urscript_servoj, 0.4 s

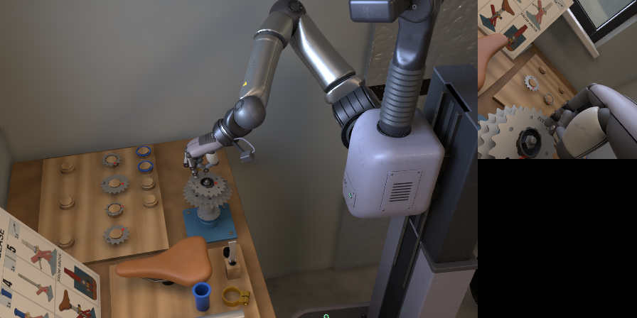R joints 143 47 48 134 -113 -63 93, 455 -96 172, 14 -1 -99, 99 -5 14, 0, tips 17 37 68, 15 40 105, 5 37 62, -8 34 56. Torso joints 699. Base. Camera 466 861 1044, -8 -75 -65, -99 12 -1
servoj([2.4901, 0.8253, 0.8419, 2.3352, -1.9704, -1.1052, 1.6166])
rq_move(255)
set_thumb([0.017, 0.037, 0.068])
set_index([0.015, 0.040, 0.105])
set_middle([0.005, 0.037, 0.062])
set_ring([-0.008, 0.034, 0.056])
set_torso([0.699])
set_base([0.000, 0.000, 0.0000])

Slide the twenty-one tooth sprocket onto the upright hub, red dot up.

servoj([2.4620, 0.8189, 0.8217, 2.3515, -2.0252, -1.0989, 1.6598])
set_thumb([0.017, 0.037, 0.067])
set_ring([-0.008, 0.033, 0.056])
